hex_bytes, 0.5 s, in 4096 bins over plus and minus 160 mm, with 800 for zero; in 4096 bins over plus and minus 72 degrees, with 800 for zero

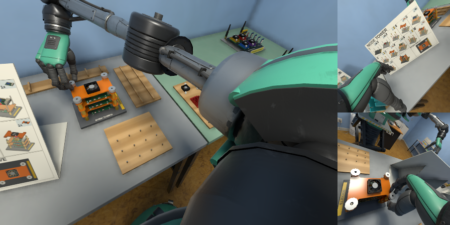R -275 363 392, 0 100 -3, -9 -3 -100, 27, tips 15 26 124, 24 68 126, 7 68 125, -10 40 66, -21 39 60. L -494 270 -116, 0 100 0, 29 0 -96, 96, tips 15 12 123, 21 -106 124, 4 -106 125, -13 -107 122, -28 -104 102. Base. Head -46 46. Camera 483, 7 78 62, 100 -9 0

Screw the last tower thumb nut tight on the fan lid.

7FD7FC8058057F8934D378058448007F67C17F78017C3801800800800800800800800800800800800800000800800800800800800800800800800800800800800800800800800800800
